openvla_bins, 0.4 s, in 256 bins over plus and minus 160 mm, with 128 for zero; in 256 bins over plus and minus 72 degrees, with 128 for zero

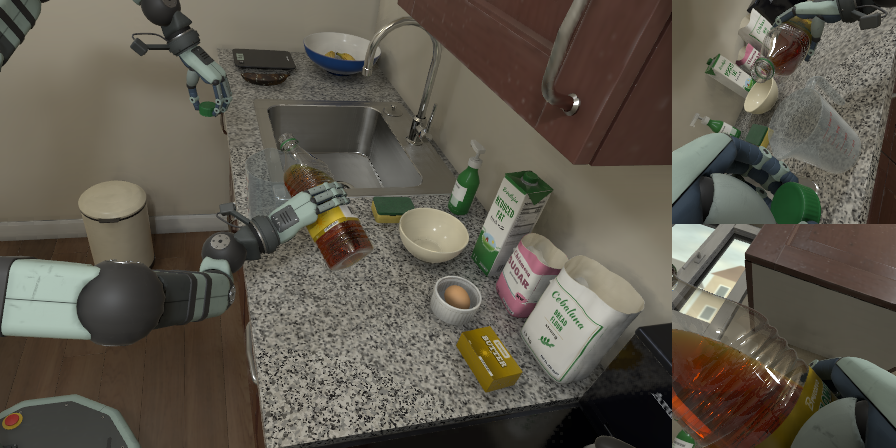R -23 -34 861, 58 -9 81, 63 -57 -52, 74, tips 12 -2 105, 17 88 102, 3 82 107, -11 83 104. L -264 -239 978, -14 77 62, -95 -28 14, 29, tips 13 -18 104, 17 -59 105, 3 -60 105, -10 -55 102. Camera 680, 13 -77 -62

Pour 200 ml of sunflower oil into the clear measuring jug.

127 125 125 116 132 121 183 132 138 126 127 116 131 128 126 126 128 132 127 128 128 128 128 128 128 45 128 128 128 128 128 128 128 128 128 128 128 128
